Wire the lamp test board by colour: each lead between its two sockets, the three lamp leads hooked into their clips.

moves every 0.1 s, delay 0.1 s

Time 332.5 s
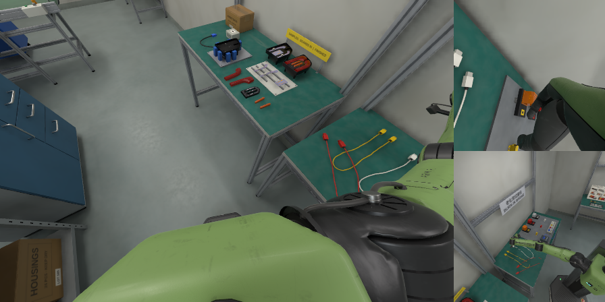C561 R688612295496570428600503497018t515524624i515570625m507543574r490540566e614574278

hold
hold
hold
R500503505505503495500 B500500500
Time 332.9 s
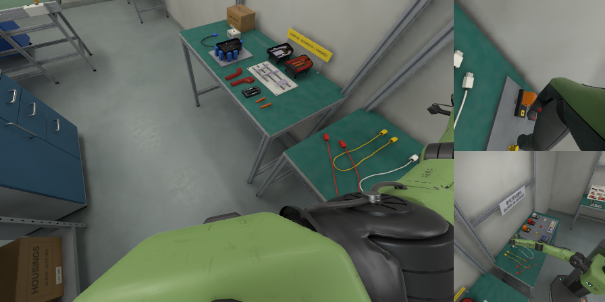C561 R688611295496570428600503497018t515524624i515570625m507543574r490540566e614574278

R501506511509506489500
R501508514511507486500
R501508514511507487500
R500509513512507487500
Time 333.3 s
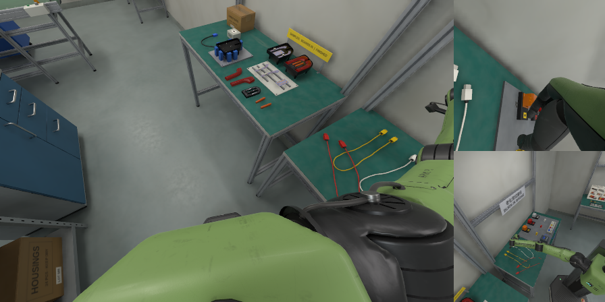C561 R689614299501578438599490489018t515524624i515570625m507543574r490540566e613576277

R500509513512507487500
R500509513512507487500
R500509512512507487500
R500510511513507488500
